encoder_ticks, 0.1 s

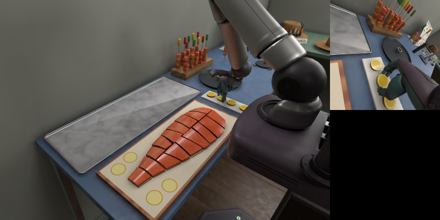R joints 11 56 -38 125 -26 -34 53, 361 -301 27, 1 -1 -100, 63 -78 2, 38, tips 15 21 124, 24 74 125, 6 74 126, -10 41 59, -21 40 54. Torso joints 779. Base. Camera 21 580 571, 51 -64 -57, -77 -63 2
2169,2680,1617,3470,1753,1656,2656,38,15,21,124,24,74,125,6,74,126,-10,41,59,-21,40,54,779,0,0,2048

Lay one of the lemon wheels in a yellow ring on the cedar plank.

2157,2609,1611,3487,1710,1699,2654,23,15,27,123,23,70,125,6,70,125,-10,41,59,-21,40,54,779,0,0,2048
